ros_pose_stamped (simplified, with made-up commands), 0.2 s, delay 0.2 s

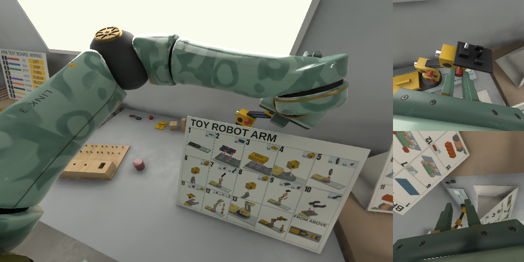R 477 -420 218, 56 40 -72, -82 18 -54, 27. L 592 -109 269, 71 -22 -67, -39 -91 -12, 17. Base. Head 18 42. Camera 227 26 485, 70 23 -67, 32 -95 0
right_pose: {position: {x: 0.4767, y: -0.4204, z: 0.2177}, orientation: {x: -0.640, y: 0.671, z: -0.052, w: 0.371}}
right_gripper: {position: 0.0272}
left_pose: {position: {x: 0.5921, y: -0.1087, z: 0.2692}, orientation: {x: 0.888, y: -0.210, z: 0.408, w: 0.027}}
left_gripper: {position: 0.0166}
base: {forward: 0.0000, left: 0.0000, turn_left: 0.000}
head: {pan: 0.321, tilt: 0.738}

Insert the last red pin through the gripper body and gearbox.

right_pose: {position: {x: 0.4767, y: -0.4203, z: 0.2178}, orientation: {x: -0.640, y: 0.671, z: -0.052, w: 0.371}}
left_pose: {position: {x: 0.6035, y: -0.1136, z: 0.2697}, orientation: {x: 0.888, y: -0.209, z: 0.409, w: 0.027}}
left_gripper: {position: 0.0148}
head: {pan: 0.323, tilt: 0.739}
